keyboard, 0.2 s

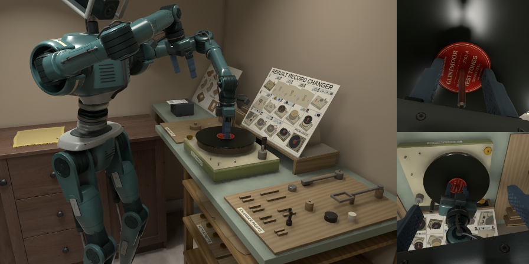R -47 216 1221, 23 96 14, -54 1 84, 110. L 120 476 1274, 0 100 0, 9 0 -100, 50. Base. Camera 583, 0 35 94, 100 -1 0

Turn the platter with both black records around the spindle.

L> f5
